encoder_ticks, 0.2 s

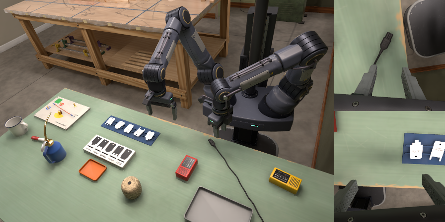R joints 15 10 10 94 -23 75 1, 421 -324 950, 0 0 -100, 0 -100 0, 110. L joints -31 41 17 88 -27 70 -53, 402 -68 899, 0 0 -100, -93 37 0, 42. Torso joints 397. Camera 1081 78 1667, -64 -37 -67, -39 91 -13
2215,2164,2166,3123,1789,2902,2063,110,1696,2510,2245,3048,1743,2850,1447,42,397

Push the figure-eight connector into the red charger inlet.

2215,2164,2166,3123,1790,2903,2062,110,1706,2556,2271,3042,1706,2822,1331,42,397
